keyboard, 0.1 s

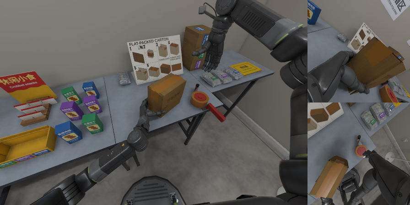R 204 273 473, -54 74 -39, 61 67 43, 96, tips 15 -36 106, 21 130 107, 4 130 108, -12 130 104, -31 125 84. L 17 471 396, 74 18 64, 65 3 -76, 96, tips 15 12 123, 21 -107 123, 4 -102 125, -12 -101 122, -27 -99 105. Base. Head -6 46. Camera 1373, 0 75 66, 100 0 0

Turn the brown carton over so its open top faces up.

L> d1 r8 i3 e1 j2 x9
